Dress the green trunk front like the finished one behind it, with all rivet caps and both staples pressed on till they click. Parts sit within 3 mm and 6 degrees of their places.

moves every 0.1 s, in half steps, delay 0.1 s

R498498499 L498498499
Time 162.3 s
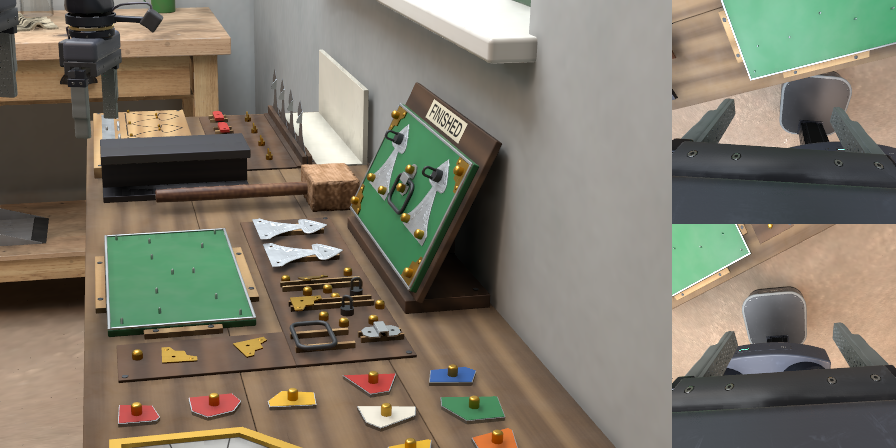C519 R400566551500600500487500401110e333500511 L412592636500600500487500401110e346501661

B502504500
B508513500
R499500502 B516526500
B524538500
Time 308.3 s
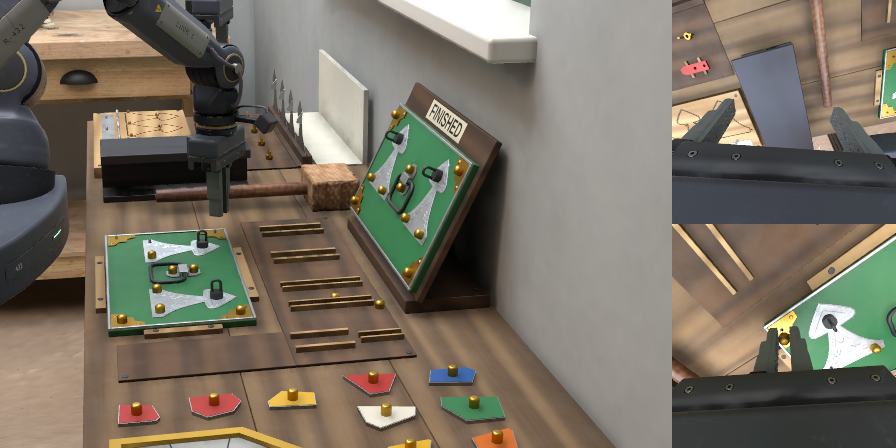C519 R452634660500600500468500405012e413529609 L445589724500600500487500401110e376501700

hold
R497500498500500500500
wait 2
R499504497
R499512497
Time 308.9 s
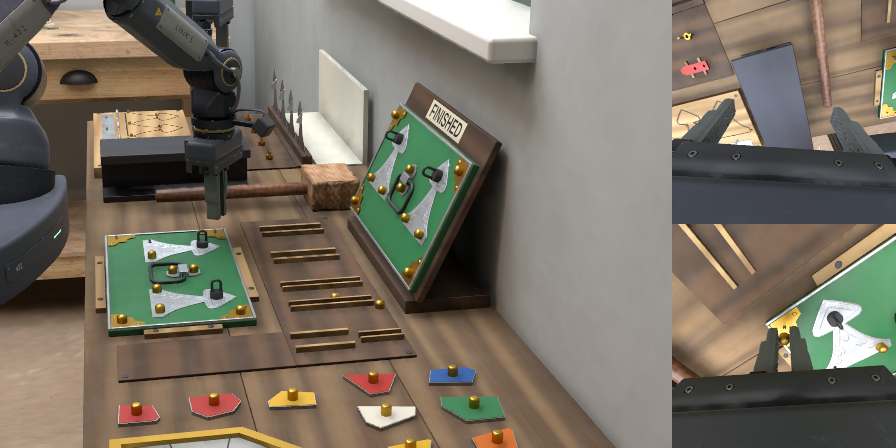C519 R451634660500600500468500405012e413529610 L445589724500600500487500401110e376501700

R499518497
R499520497498498499500
R501518498
R500514500501500498500
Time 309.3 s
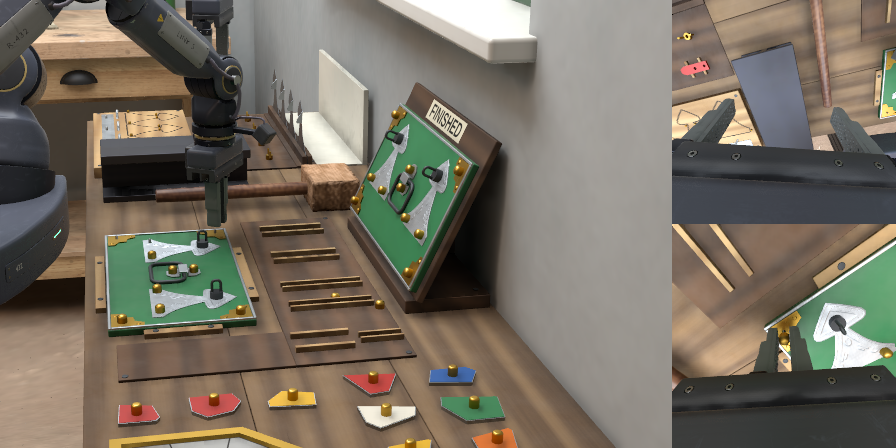C519 R452638660500600499469499405012e414532611 L445589724500600500487500401110e376501700

R498512499
R497512498
R498514499
R498516499
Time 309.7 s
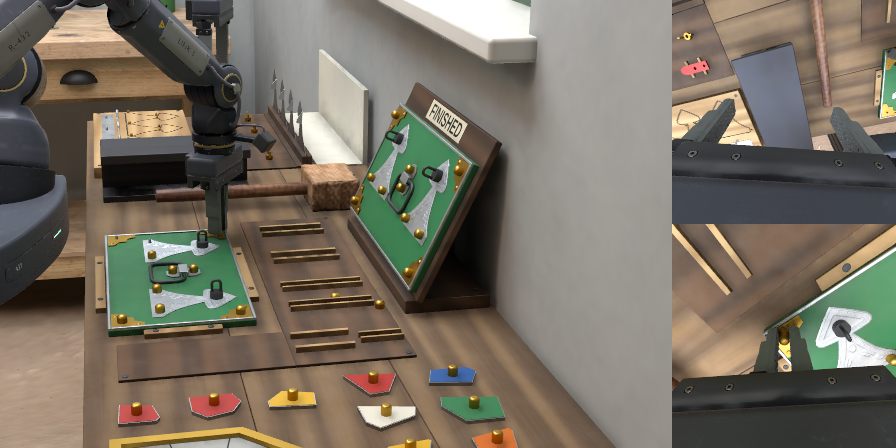C519 R452640660501600500469500405012e415532611 L445589724500600500487500401110e376501700

hold
hold
R498508496
R498502496
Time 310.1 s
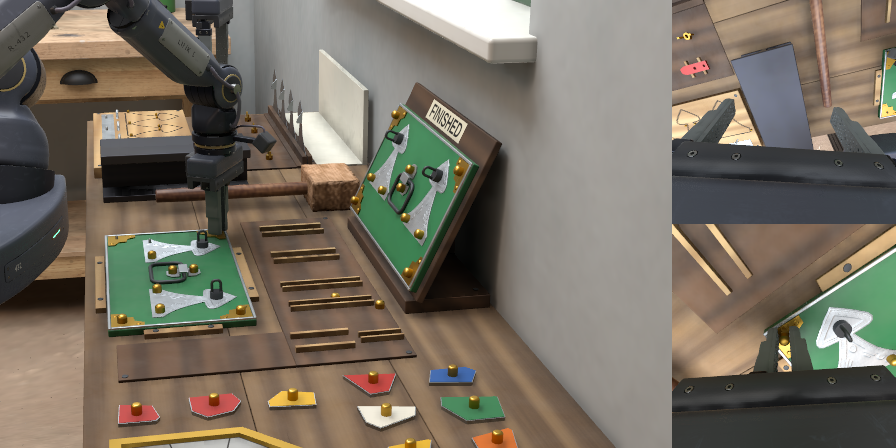C519 R452641660500600500469500405012e415533612 L445589724500600500487500401110e377501700

hold
hold
R498498499
hold
hold
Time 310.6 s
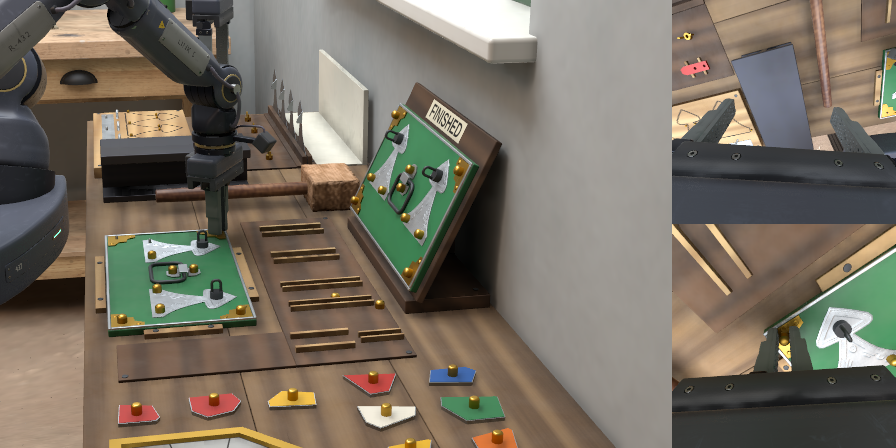C519 R452640660500600500469500405012e414532611 L445589724500600500487500401110e376501700

hold
R498498499500500500511
hold
hold
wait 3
